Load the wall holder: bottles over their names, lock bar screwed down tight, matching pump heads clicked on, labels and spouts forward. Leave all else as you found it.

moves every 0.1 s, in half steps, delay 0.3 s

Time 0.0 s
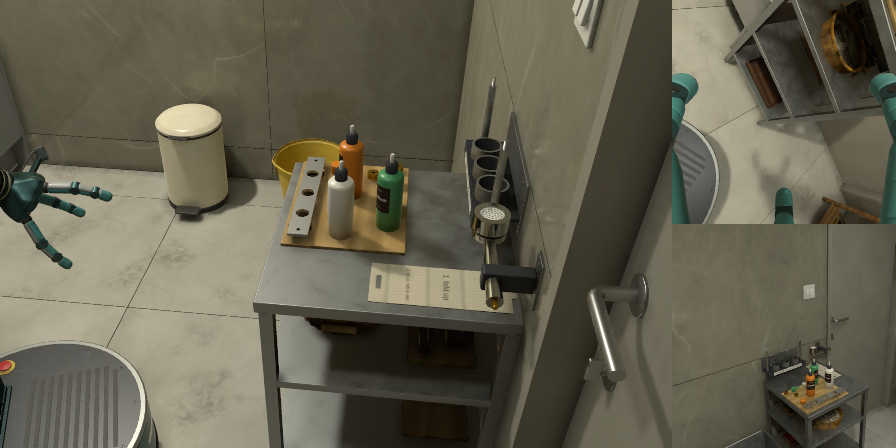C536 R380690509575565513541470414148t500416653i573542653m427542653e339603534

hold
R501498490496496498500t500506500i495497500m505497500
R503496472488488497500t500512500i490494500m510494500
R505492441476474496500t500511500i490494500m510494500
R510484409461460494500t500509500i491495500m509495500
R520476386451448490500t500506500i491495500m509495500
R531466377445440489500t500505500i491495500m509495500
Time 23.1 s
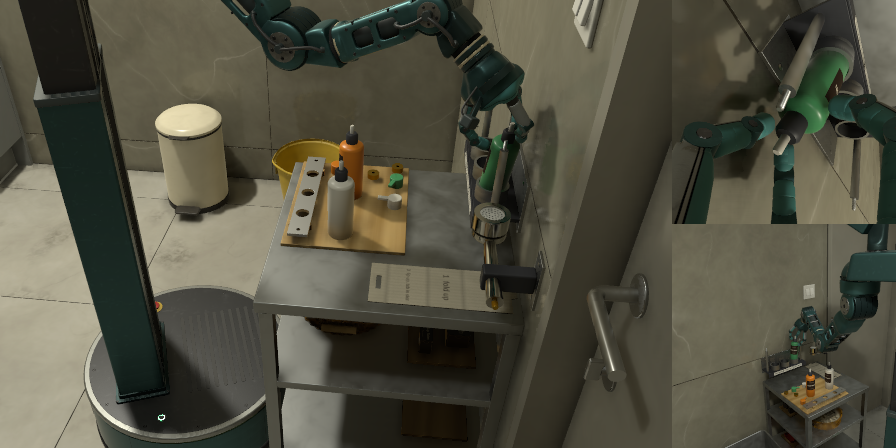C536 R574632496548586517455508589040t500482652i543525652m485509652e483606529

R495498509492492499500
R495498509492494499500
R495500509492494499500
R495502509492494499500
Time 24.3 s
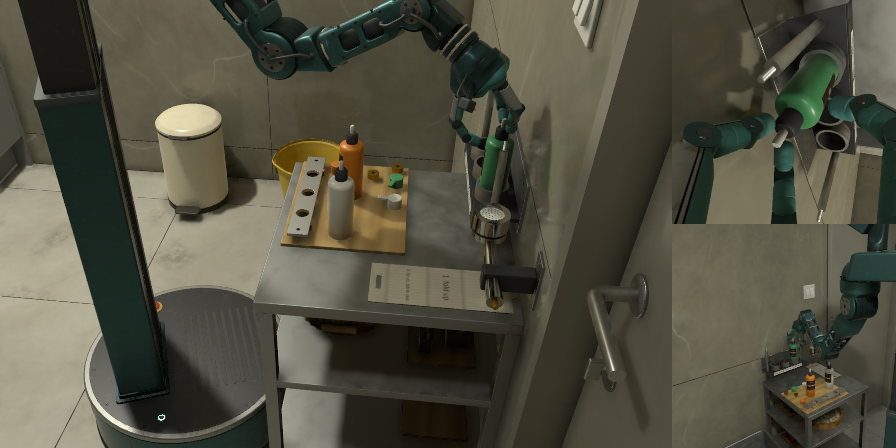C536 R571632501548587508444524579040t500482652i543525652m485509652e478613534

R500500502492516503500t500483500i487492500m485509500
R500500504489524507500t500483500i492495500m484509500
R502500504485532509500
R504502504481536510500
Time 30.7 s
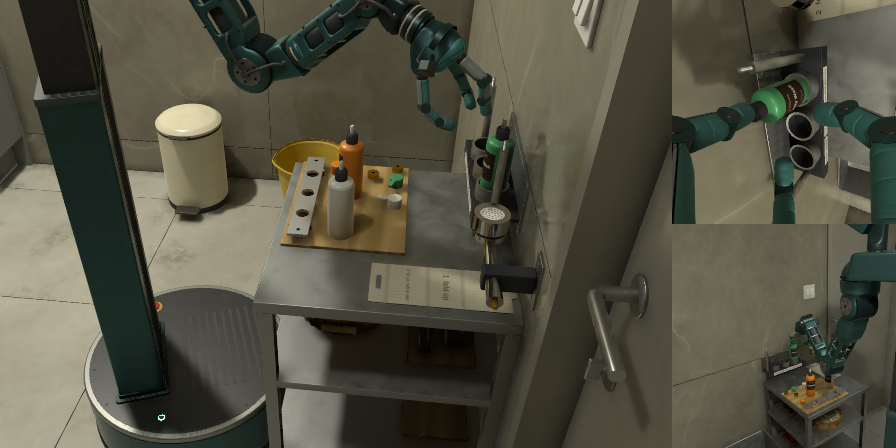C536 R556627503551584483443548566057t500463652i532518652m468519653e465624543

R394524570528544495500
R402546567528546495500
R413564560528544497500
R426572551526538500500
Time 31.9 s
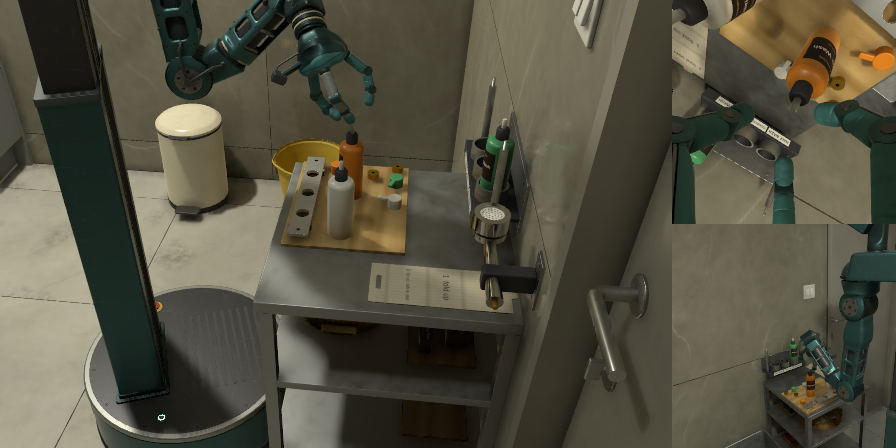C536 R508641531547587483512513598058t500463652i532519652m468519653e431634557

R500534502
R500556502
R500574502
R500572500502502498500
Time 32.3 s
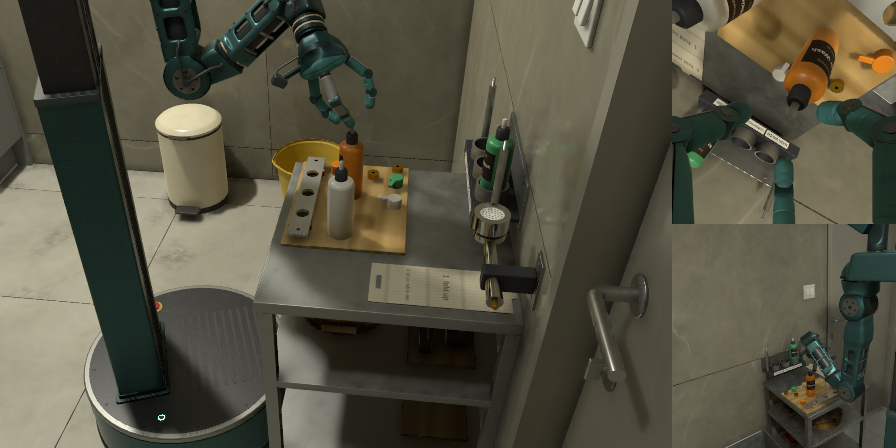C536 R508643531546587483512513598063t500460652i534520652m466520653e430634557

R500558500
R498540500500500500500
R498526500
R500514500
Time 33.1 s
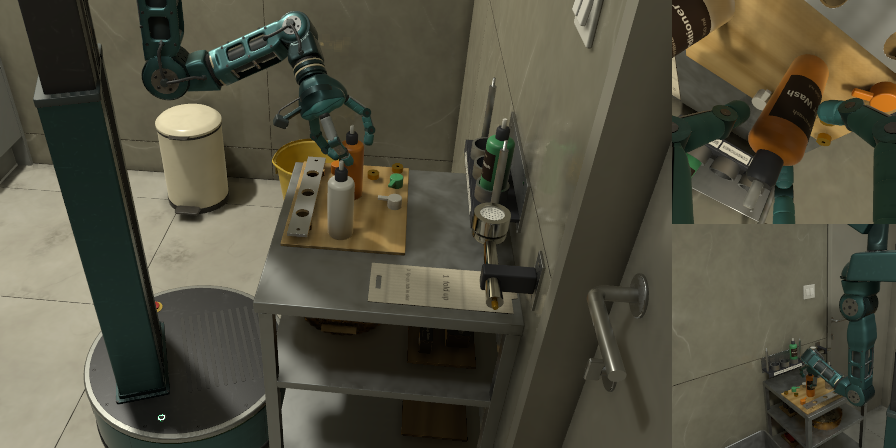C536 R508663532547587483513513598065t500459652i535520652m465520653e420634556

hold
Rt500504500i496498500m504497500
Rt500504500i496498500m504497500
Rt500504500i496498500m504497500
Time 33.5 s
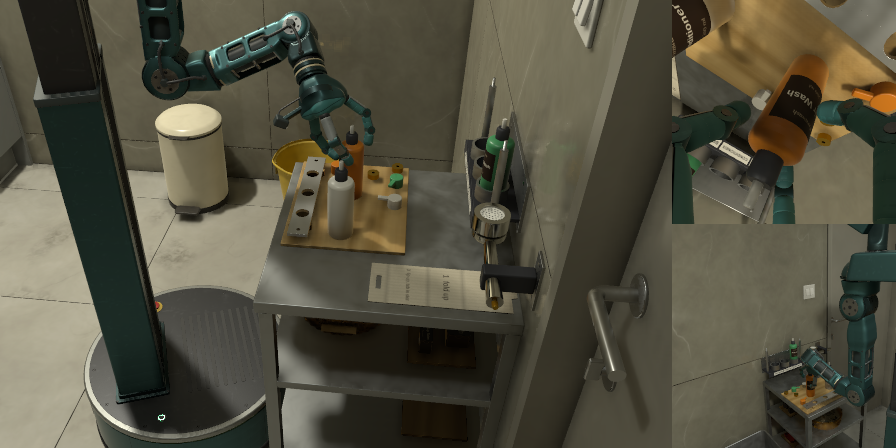C536 R508663532547587483513513598061t500461652i534520652m466519653e420634556

Rt500504500i496498500m504497500
Rt500504500i496498500m504497500
Rt500499500i496498500m501500500
Rt500504499i495497498m506496498
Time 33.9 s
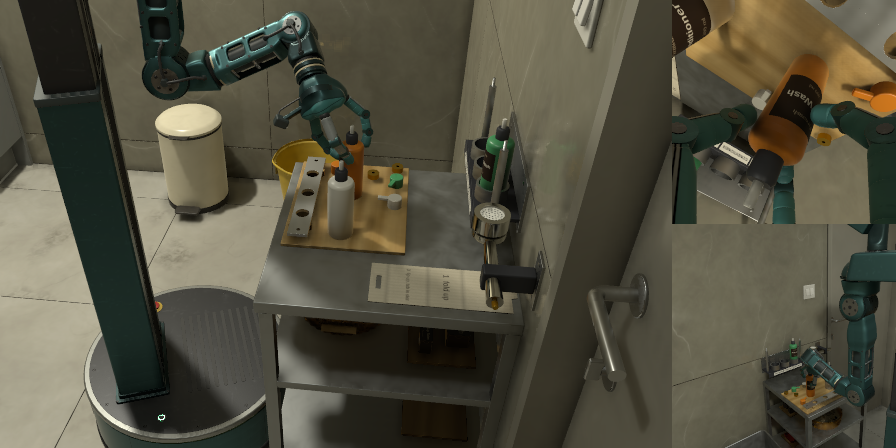C536 R508663532547587483513513598051t500466652i529517652m471517653e420634556

Rt500511496i486492494m516491493
Rt500519493i478487489m524486488
Rt500519493i477487489m525486488
R500488500
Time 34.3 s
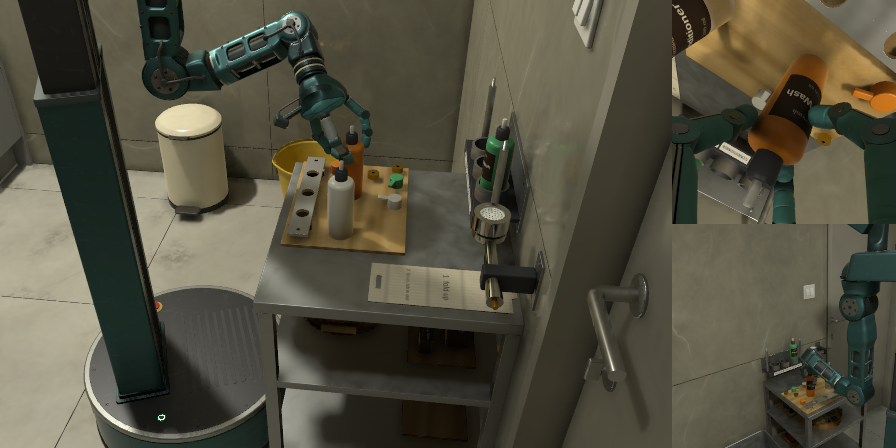C536 R508663532547587483513513598048t500467652i527516652m472516653e420634556

R500470500m523486489
R516452501500498502500
R540438502503496506500
R569432504503494508500
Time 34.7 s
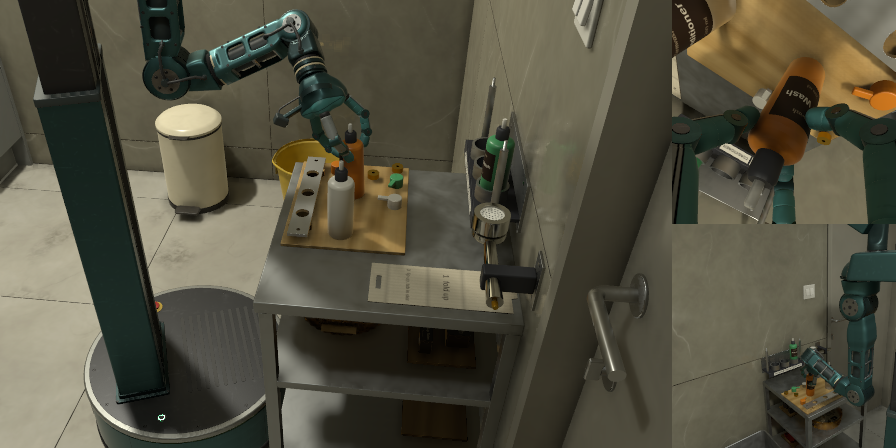C536 R508662532547587483512513598044t500469652i525515651m474515652e420634556

R593434506503490512500
R607436508503488512500
R611438508503486508500
R611444508500484504500
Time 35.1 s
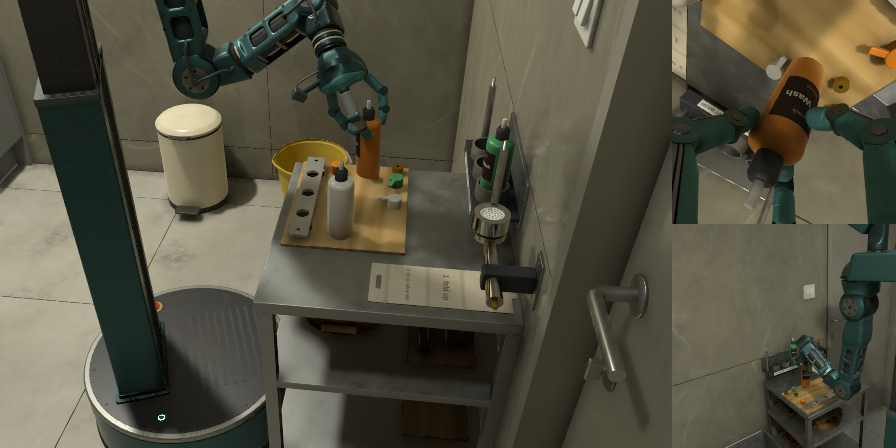C536 R519649532543589486508512599044t500469652i525515651m474515652e435633557

R611450510500484500500
R616458511500482498500t500519493i480487490m522486489
R619468509500482498500i480487490m522486489
R611478510500484498500i480487490m522486489
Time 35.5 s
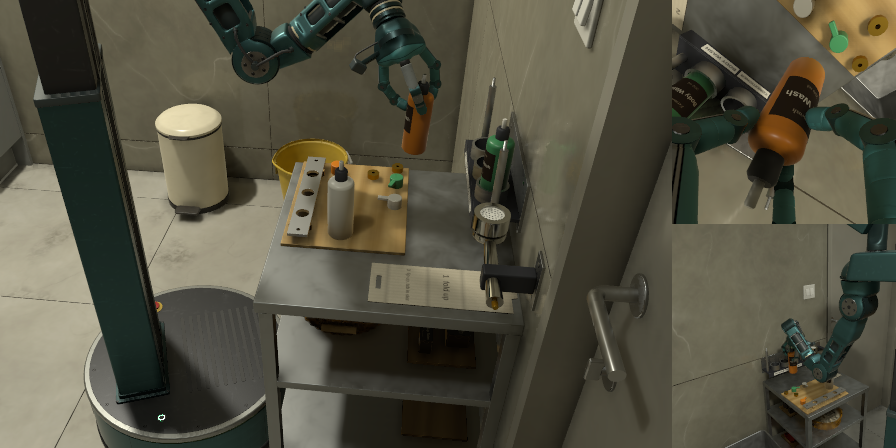C536 R543636534539592491497511599044t500469652i525515651m474515652e463625556

R595486509500486498500i480487490m522485489
R569498506500490498500i480487490m522485489
R538510503i480487490m522485489
R516516501i480487490m522485489
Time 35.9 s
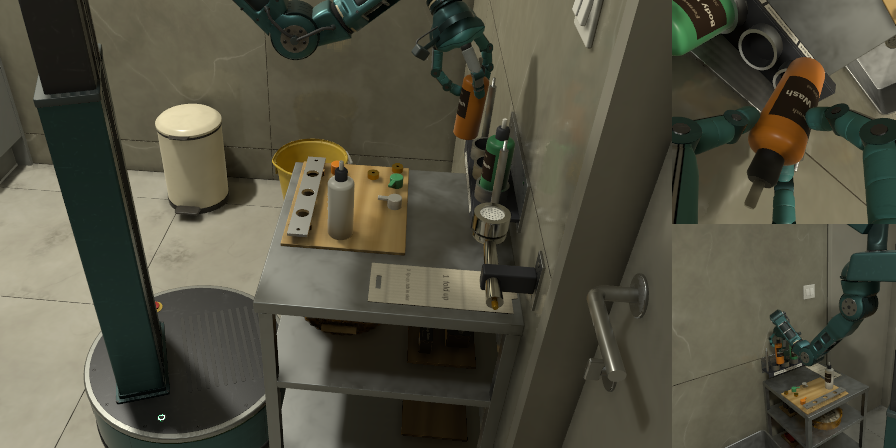C536 R567631536539592496484511598043t500469652i525515651m474515652e482613556

Ri480487490m522485489
Ri480487490m522485489
R500498502500498498500i480487490m522485489
Ri480487490m521485489
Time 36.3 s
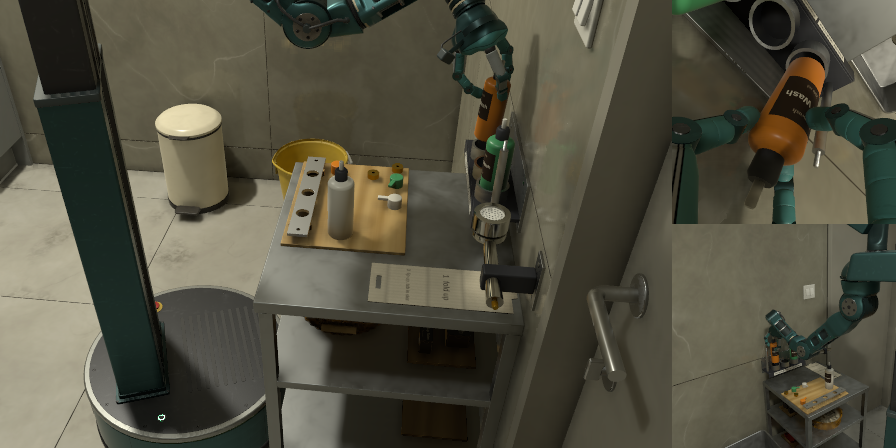C536 R575633536540592498481511598043t500469652i525515651m474515652e488607556

Ri480487490m521485489
R498504500i480487490m521485489
R498514500498500496500i480487490m521485489
R498522502i480487490m521485489
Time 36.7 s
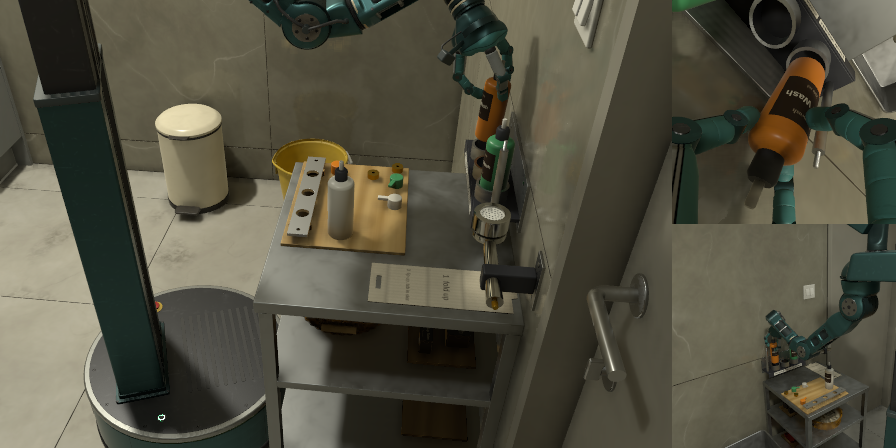C536 R575633536540592498481511597043t500469652i525515651m474515652e488607556

R498522502498500498500i480487490m521484489
R500522500i480486490m521484489
R500526500i480486490m521484489
R498528500i480486490m521484489
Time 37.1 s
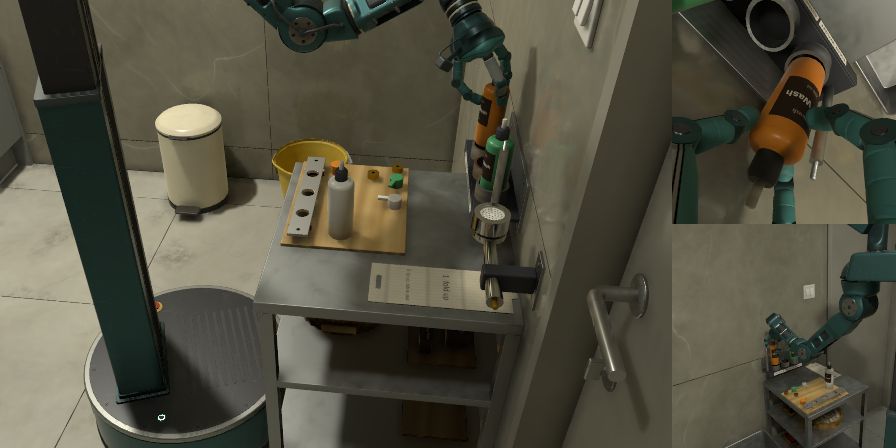C536 R575635536542591497481512597043t500469652i525515651m474515652e486609556

R498528500i480486490m521484489
R498520500i480486490m521484489
R498508500i480486490m521484489
Ri480486490m521484489
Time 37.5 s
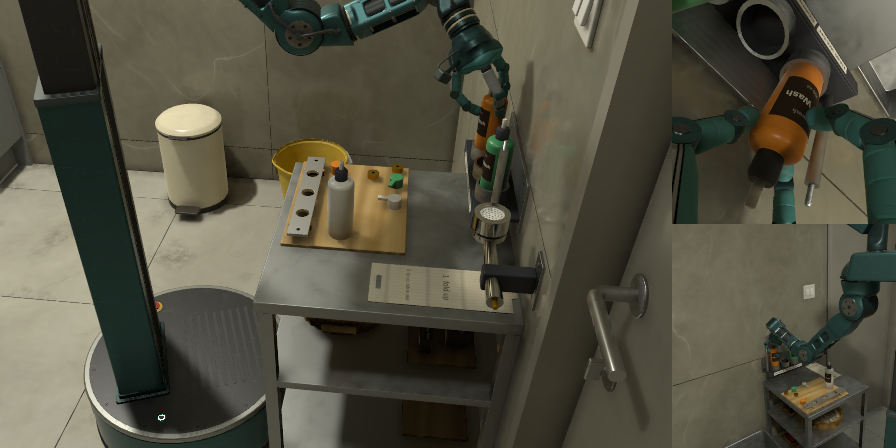C536 R575642537542591496481513597043t500469652i525515651m474515652e485611556

Ri481486490m521484489
Ri481486490m521484489
R500502500500500500500t500510497i490493496m511491496
Rt500501500i499500500m501500500
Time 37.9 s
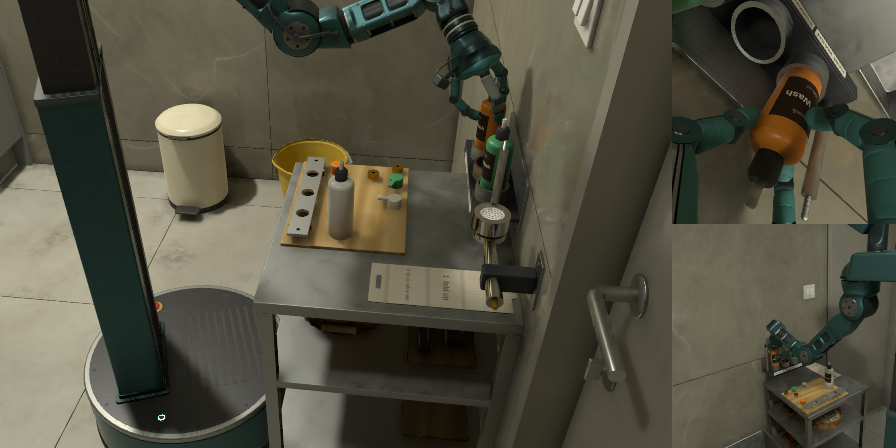C536 R575644537542591496481513597043t500469652i525514651m474515652e484611556

Rt500499500i501500500m499500500
Rt500499500i501501500m499501500
Rt500498500i501501500m499501500
Rt500498500i502501500m498501500
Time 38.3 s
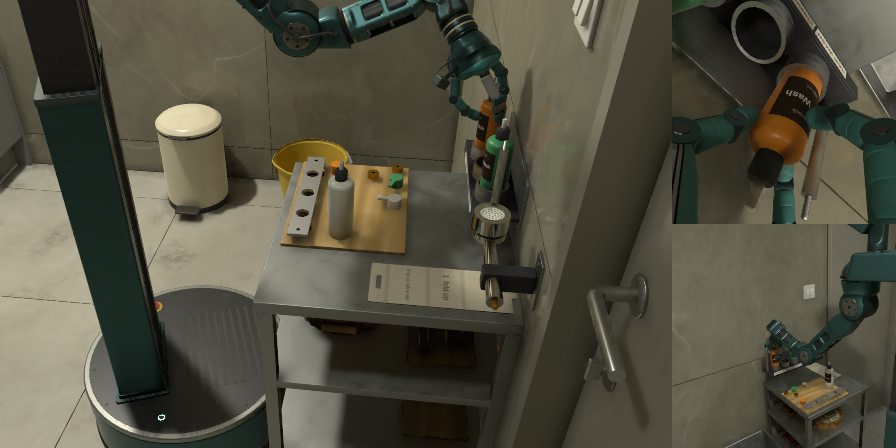C536 R575644536543590496481513597046t500467652i526515652m473516652e484611556

Rt500497500i503502500m498501500
Ri502501500
Rt500499500i503502500m498501500
Rm498501500
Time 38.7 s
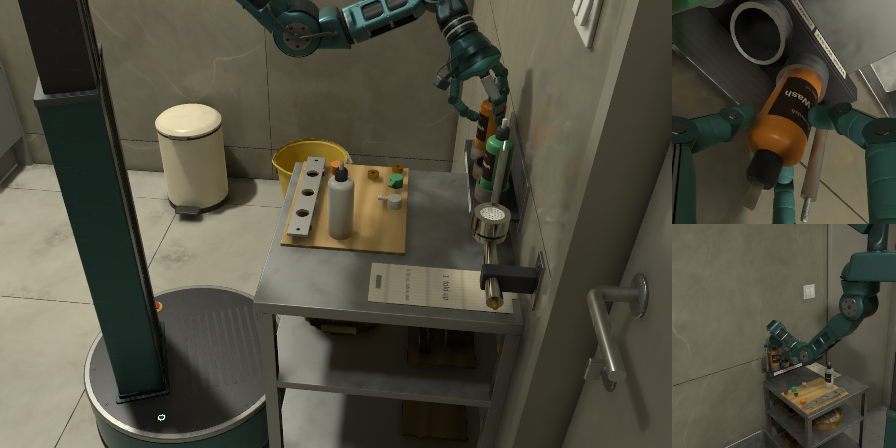C536 R575644537542591496481513597051t500465652i528516652m471517652e484611556

R500490500m498501500
R500472500
R492460499500502498500
R478458498500502496500i501501500
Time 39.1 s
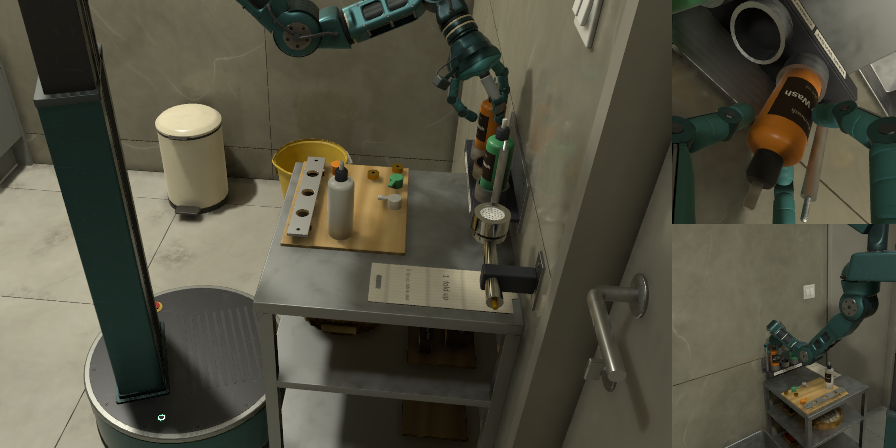C536 R575644537542591496481513597056t500463652i531518652m469518652e484611556

R449466497499506492500
R415478496499510486500
R392490488501516484500
R381496475501520484500
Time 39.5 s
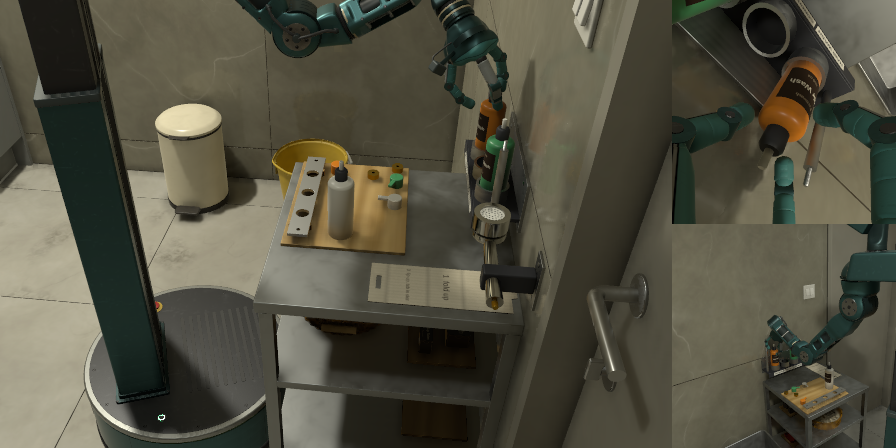C536 R572636536544589496483513598057t500463652i532518652m468518652e483612556

R384502458499524490500
R392510444500530496500
R399516433500532500500
R401520429498534504500
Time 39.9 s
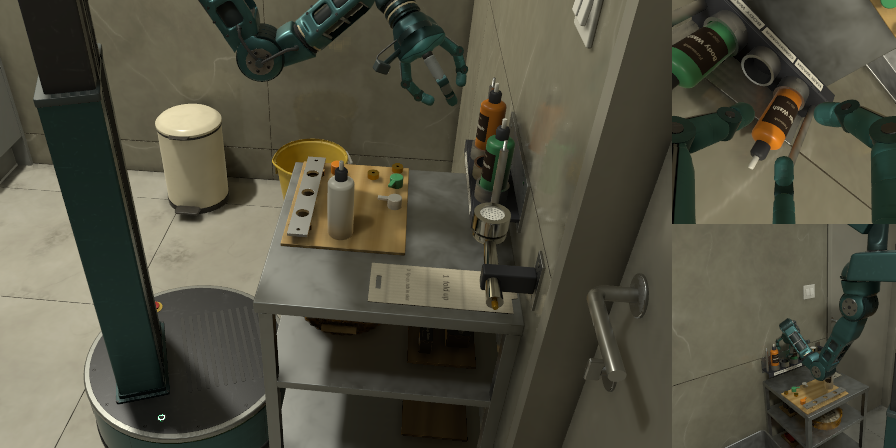C536 R552633534553584490494515599057t500463652i532519652m468518652e466624556

R403520427497534508500
R403520427495534511500
R407520430493532513500
R414518436493530515500
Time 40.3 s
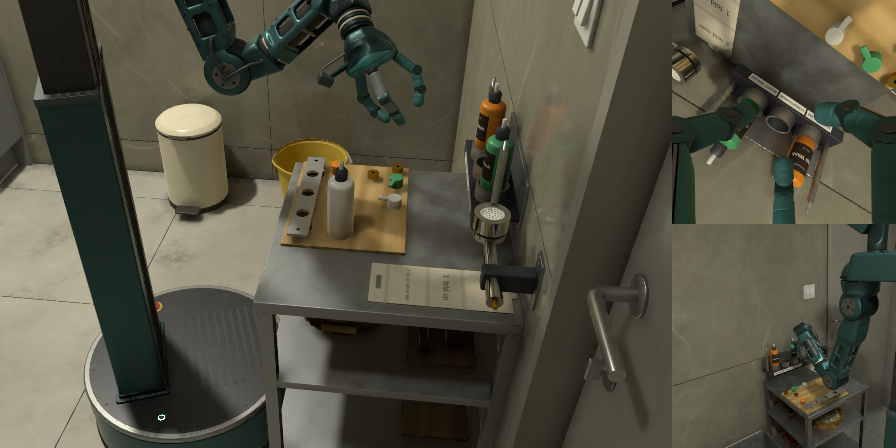C536 R530636520551583478516515597057t500463652i532519652m468518652e451630554

R431516446493524513500
R455510464495516509500
R476506480497510506500
R491502493
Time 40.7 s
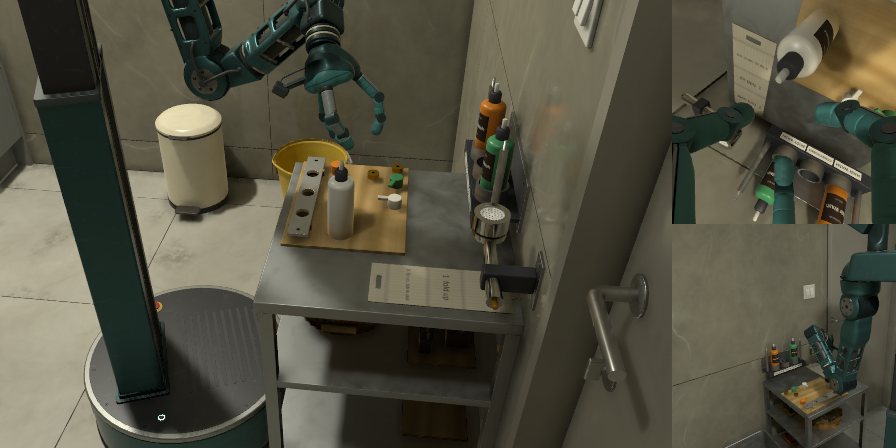C536 R507640503535586464539522589057t500463652i532519652m468518652e442632553

hold
hold
hold
R500516500t500496500i503502500m497502500
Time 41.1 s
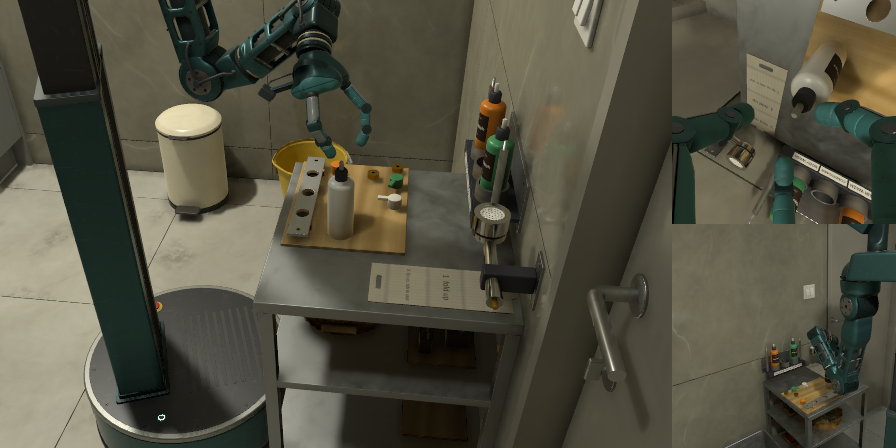C536 R502642500530587460543525586057t500463652i532519652m468518652e440633553

R500536500m496502500
R500558502500500498500
R502572502
R500570500
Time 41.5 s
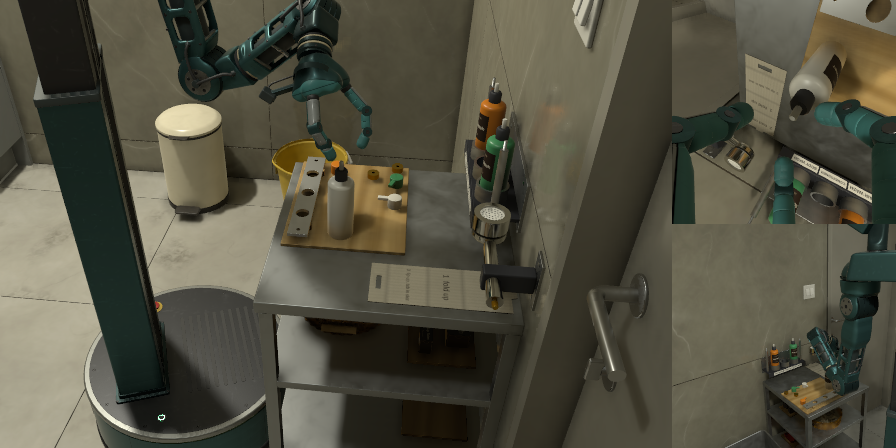C536 R502644499530587460543525586061t500461652i534519652m467519652e439633553

R500556500
R500540500
R500526500
R500512500
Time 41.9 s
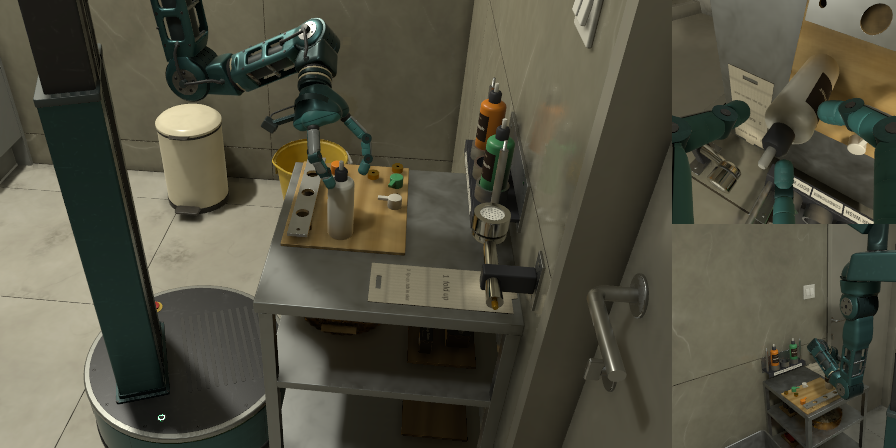C536 R503658500530586460544525586065t500459652i535520652m465520652e433634555

hold
hold
Rt500502500i498499500m502499500
Rt500505500i497498500m504498500
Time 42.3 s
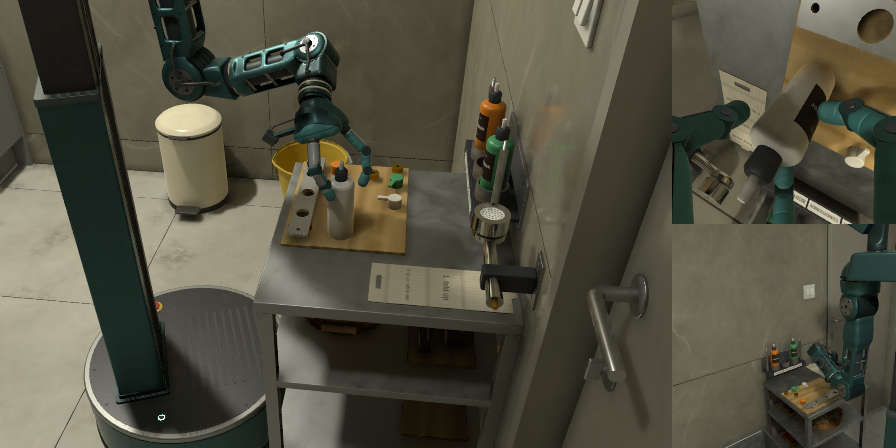C536 R503663500530586460544525586065t500459652i535520652m465520652e431634555

hold
Rt500504500i497498500m504498500
Rt500504500i497498500m504498500
Rt500504500i497498500m504498500
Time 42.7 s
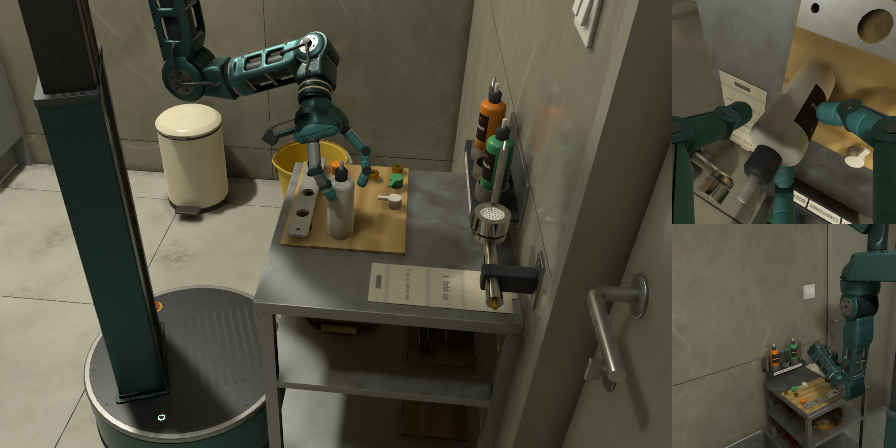C536 R503663500530586460544525586060t500462652i533519652m467519652e431634555

Rt500504500i497498500m504498500
Rt500504500i497498500m504498500
Rt500499500m499500500
Rt500503499i497498499m504498499
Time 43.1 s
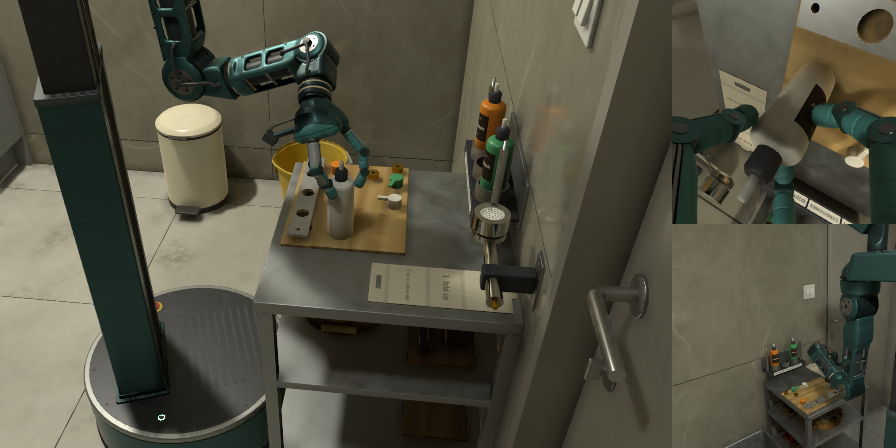C536 R503663500530586460544525586052t500467652i530518652m470517652e431634555

Rt500511497i488493496m514492495
Rt500519493i479488491m523487490
R500498502t500520492i477487489m524486488
R500482502
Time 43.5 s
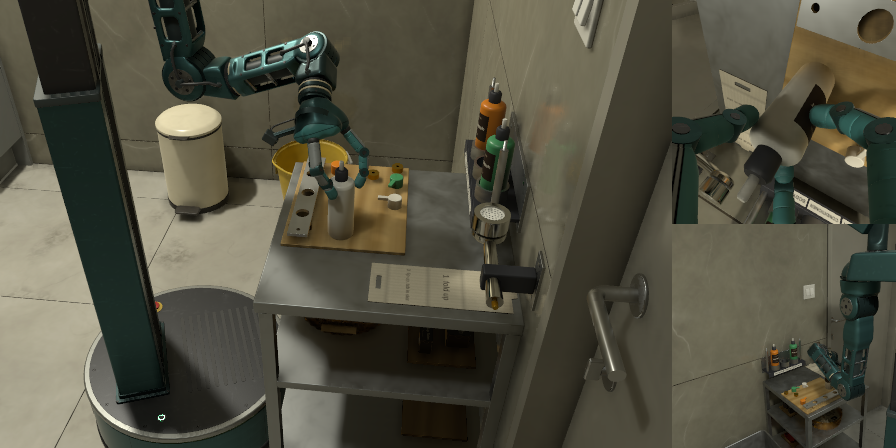C536 R503663500530586460544525586050t500467652i529517652m471517652e431634555

R504462502500498500500i478487490
R523446506502484502500i480488491
R545440514505470506500m523486489
R568438522507456507500
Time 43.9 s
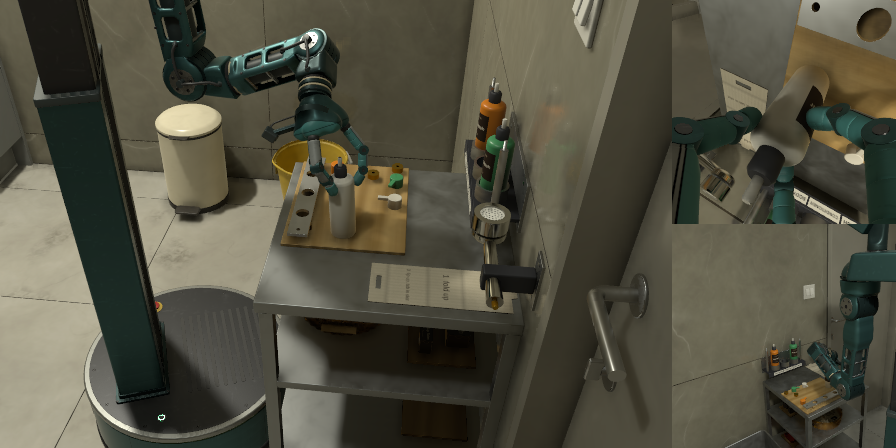C536 R503660500530586460544525587043t500470652i526515651m474515652e431634555

R585438528507444507500
R593442532505438508500
R595448531505438506500
R595454531502438504500
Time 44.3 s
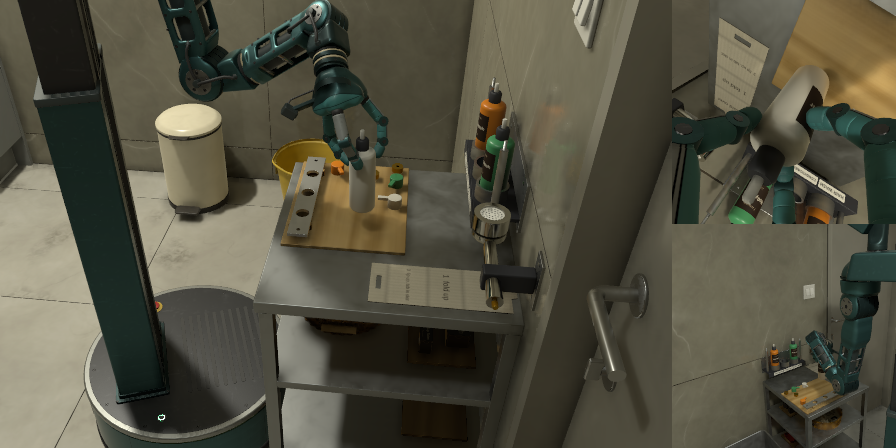C536 R512650503534589470524523594043t500470652i526515651m474515652e440633553

R597458529502436500500
R601464527502436500500
R605470525502438498500
R608476520500438498500
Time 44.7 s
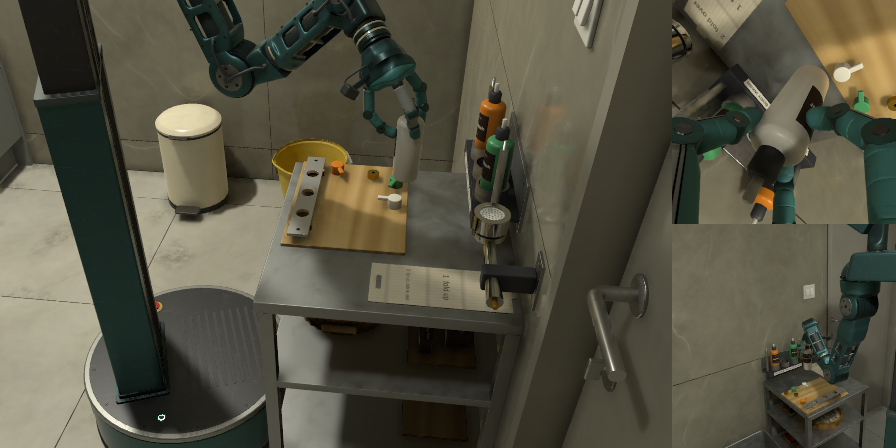C536 R535637511539592492472520594043t500470652i526515651m474515652e455628548

R608482516500440498500
R594486513502448498500m523485489
R573492509502460498500m523485489
R549506504500476498500m523485489
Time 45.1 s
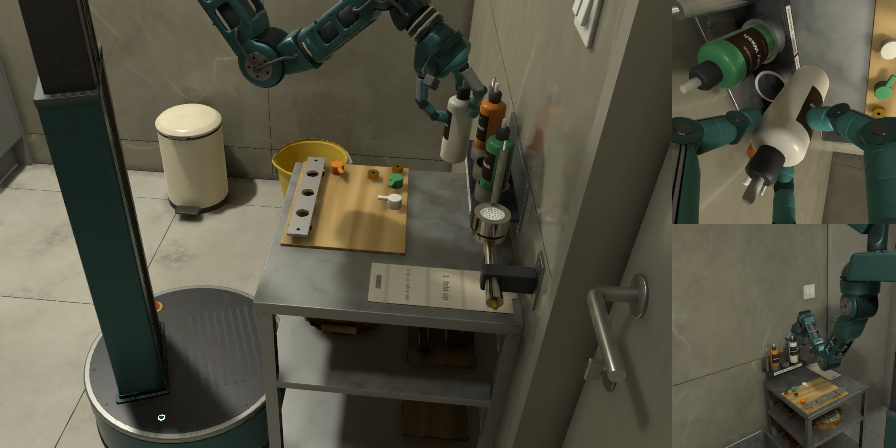C536 R558631516538592511433520571043t500470652i526515651m474515652e470620542

R526516502500490500500m523485489
R508516501m523485489
Rm523485489
Rm522485489
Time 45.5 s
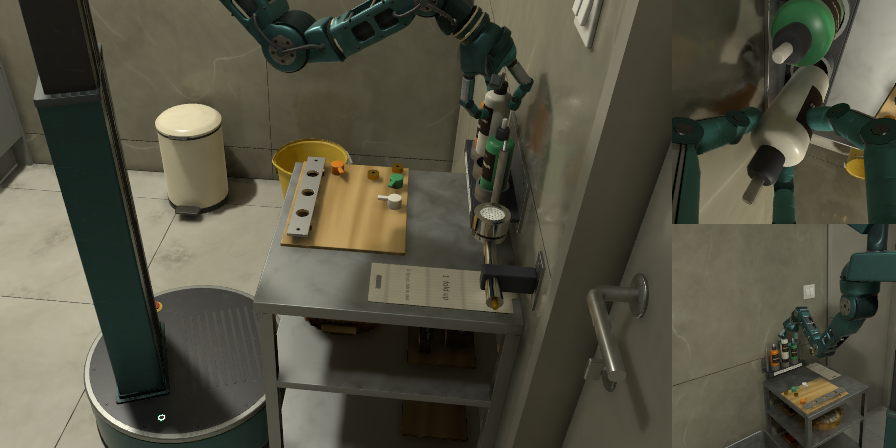C536 R573631518534592521417520552043t500470652i526515651m474515652e481610536

Rm522485489
R500500500500500498500m522485489
R500508498500502496500m522485489
R498516498500504496500m522485489
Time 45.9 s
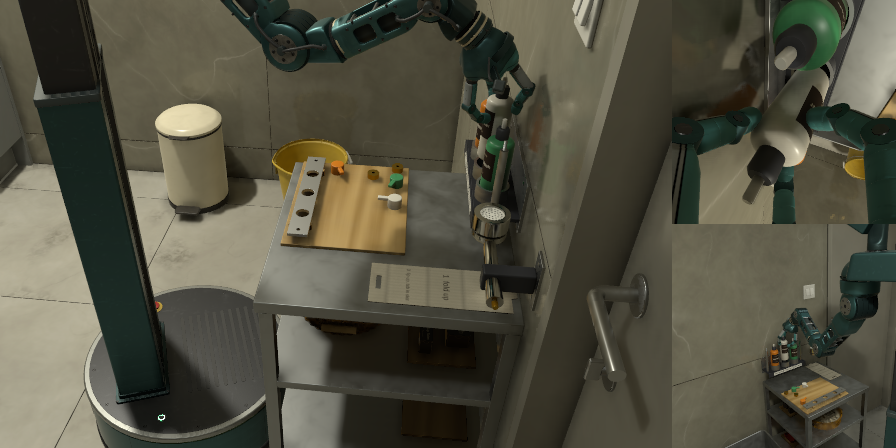C536 R573633518534592521417519552043t500470652i526515651m474515652e482610536

R498520498m522484489
R500518500500500498500m522484489
R500524500m522484489
R500530500i480489491m522484489
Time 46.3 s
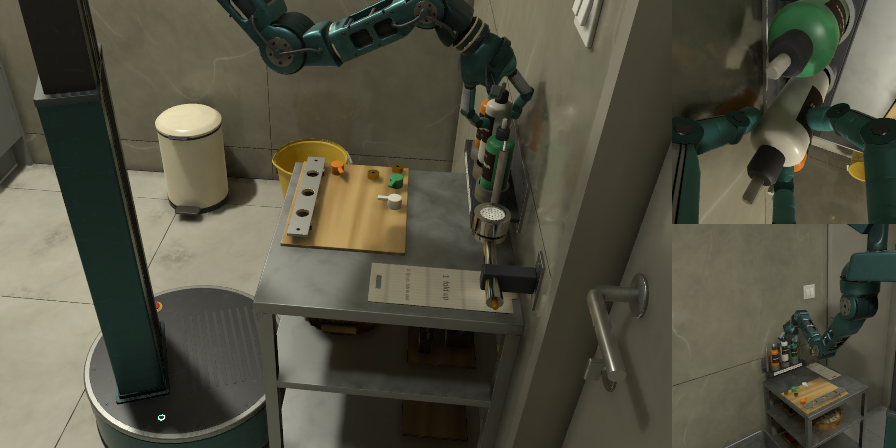C536 R573635518537591520418521553043t500470652i526515651m474515652e480611536

R498530500m522484489
R498522500m522484489
R500512500m522484489
Rm522484489
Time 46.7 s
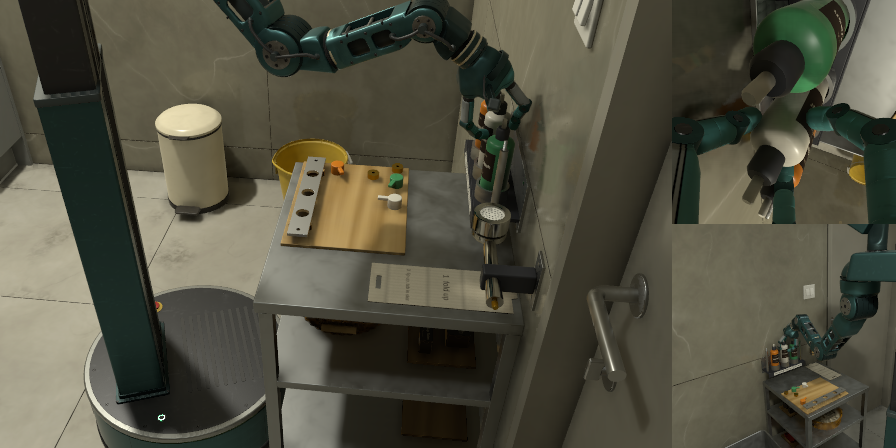C536 R573641518537591520418522553043t500470652i526515651m474515652e479613537

Rm522484489
Rm522484489
Rt500514495i485491494m517487492
Rt500505498i495497498m506496498
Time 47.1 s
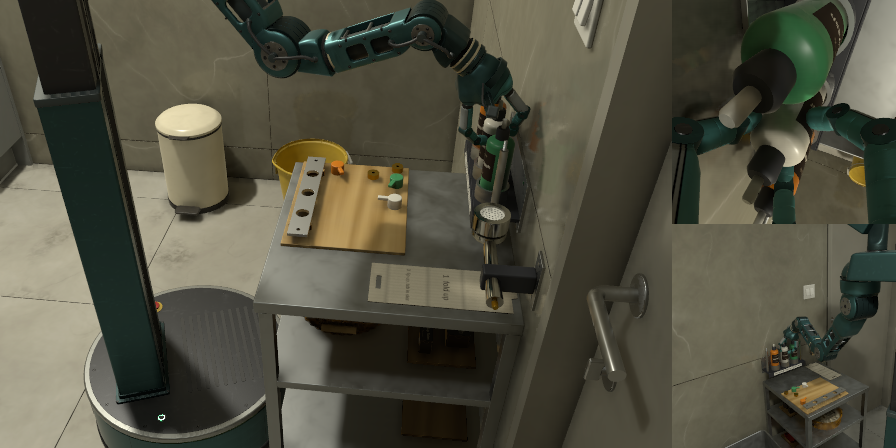C536 R573643518537591520418522553043t500470652i526515651m474515652e478613537

Rt500499500i501500500m499500500
Rt500499500
Rt500498500i501501500m499501500
R500502502t500498500i502501500m499501500
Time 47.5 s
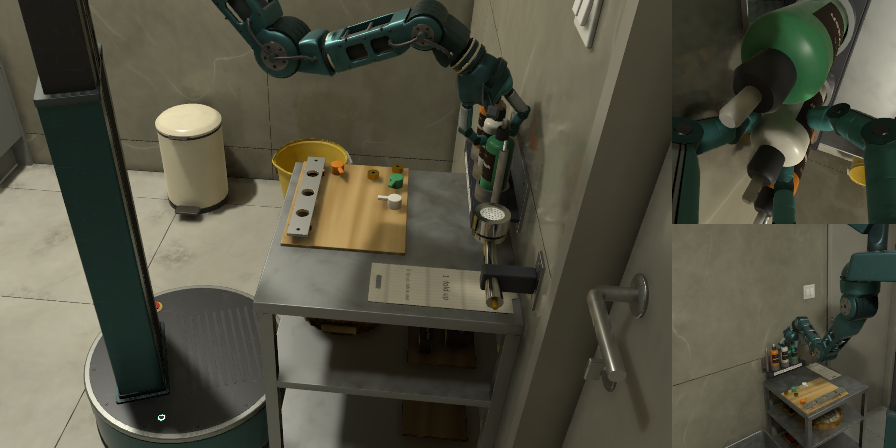C536 R573643518537591520418522553045t500469652i526515651m473516652e478613537

Rt500497500i503502500m497501500
hold
hold
Rt500499500i501501500m499501500
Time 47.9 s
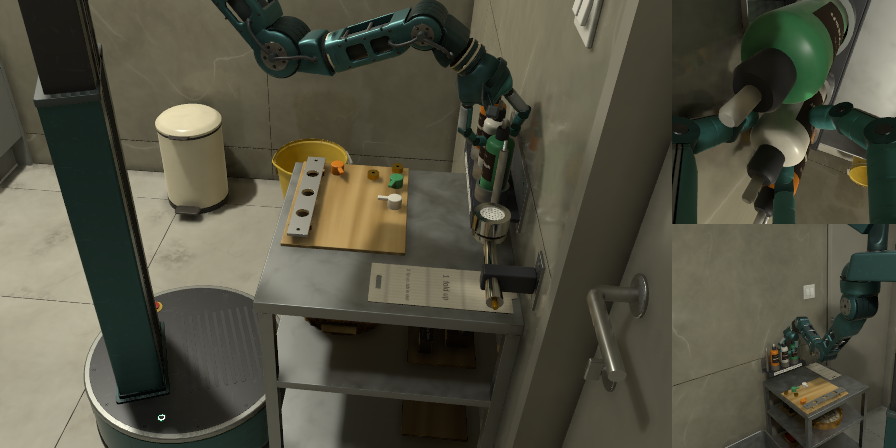C536 R573643518537591520418522553049t500467652i528516651m471517652e478613537

R500496500t500498500
R500482500i501501500m499501500
R498466498i501501501
R488462499498504498500
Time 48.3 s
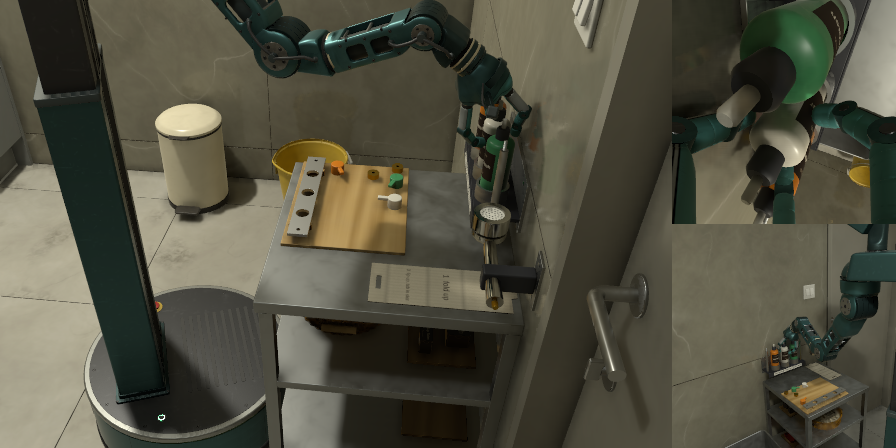C536 R573644518537591520418522553055t500464652i531518652m469518652e478613537

R474468500494508497500
R444490501489516493500
R414512500485524489500
R394528502483528488500
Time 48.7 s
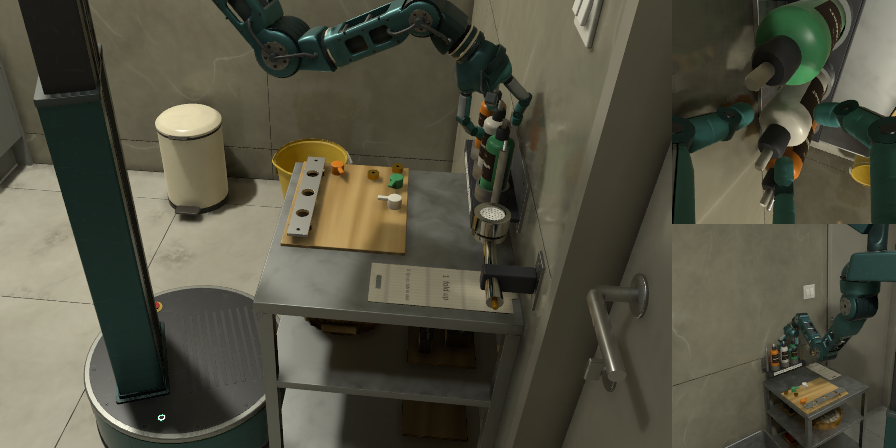C536 R572637518539590518419523554057t500463652i532519652m468519652e478613537

R386534502483530488500
R384542505487532493500
R388550506494532499500
R394556510500528504500
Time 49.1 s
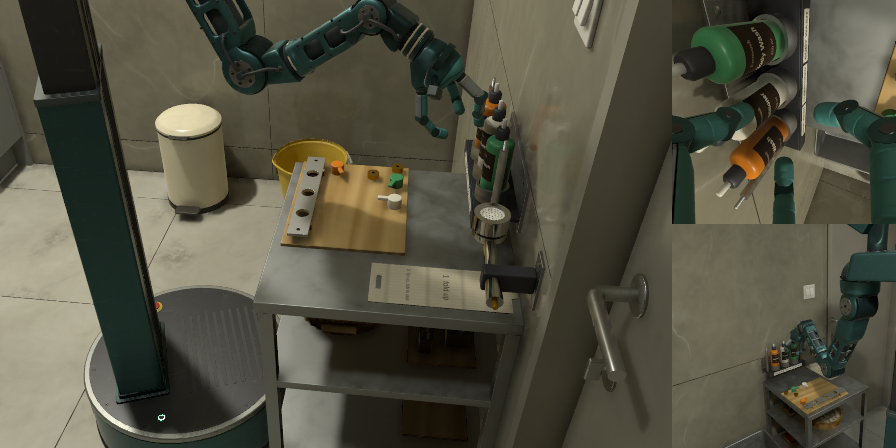C536 R553640517548588501432536564058t500463652i532519652m468519652e462625545

R397560513505526510500
R399562515510524517500
R401562515512522523500
R403562515515520527500
